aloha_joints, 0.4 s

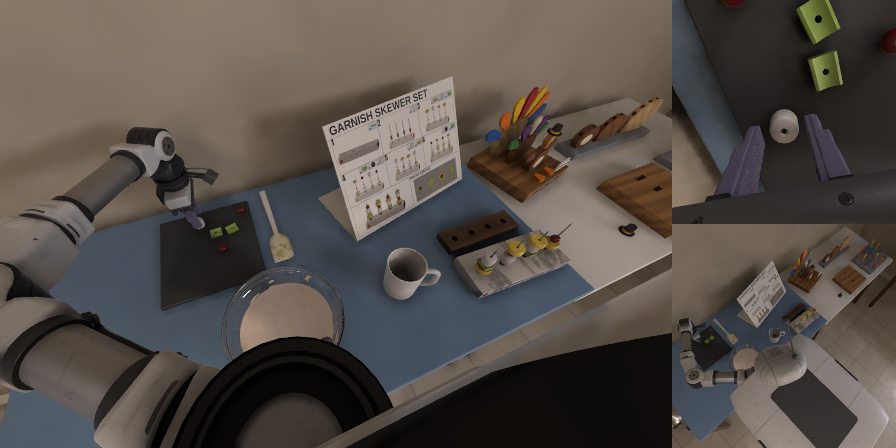R joints -55 93 98 84 86 83 64, 803 141 48, 0 1 -100, -100 4 0, 38. Torso joints 681. Base. Head -22 52. Camera 240 -28 606, 57 -23 -79, -38 -93 0
[-0.967, 1.630, 1.716, 1.469, 1.502, 1.441, 1.119, 0.35, 0.681, 0.000, 0.000, 0.000, -0.385, 0.908]

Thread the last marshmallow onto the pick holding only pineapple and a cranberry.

[-0.965, 1.607, 1.736, 1.467, 1.523, 1.417, 1.117, 0.35, 0.681, 0.000, 0.000, 0.000, -0.386, 0.908]
